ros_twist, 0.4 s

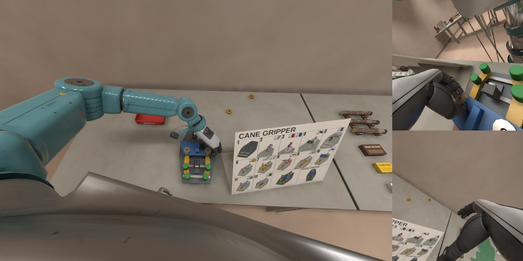R 426 -362 1298, 0 0 -100, 100 0 0, 96, tips 15 -12 123, 21 106 124, 4 106 125. L 374 37 868, 1 1 -100, 22 98 1, 22, tips 15 -29 124, 24 -66 125, 7 -65 124. Base. Head 15 57. Camera 111 18 1426, 52 14 -84, 26 -97 0

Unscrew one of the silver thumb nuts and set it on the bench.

right_twist: {linear: {x: 0.000, y: 0.000, z: 0.000}, angular: {x: 0.00, y: 0.00, z: 0.00}}
right_gripper: {position: 0.096}
right_thumb: {thumb_x: 0.000, thumb_y: 0.000, thumb_z: 0.000}
right_index: {index_x: 0.000, index_y: 0.000, index_z: 0.000}
right_middle: {middle_x: 0.000, middle_y: 0.000, middle_z: 0.000}
left_twist: {linear: {x: -0.003, y: -0.004, z: 0.001}, angular: {x: 0.01, y: 0.00, z: 1.60}}
left_gripper: {position: 0.007}
left_thumb: {thumb_x: 0.000, thumb_y: 0.000, thumb_z: 0.000}
left_index: {index_x: 0.000, index_y: 0.000, index_z: 0.000}
left_middle: {middle_x: 0.000, middle_y: 0.000, middle_z: 0.000}
cmd_vel: {linear: {x: 0.000, y: 0.000}, angular: {z: 0.000}}
head: {pan: 0.00, tilt: 0.00}
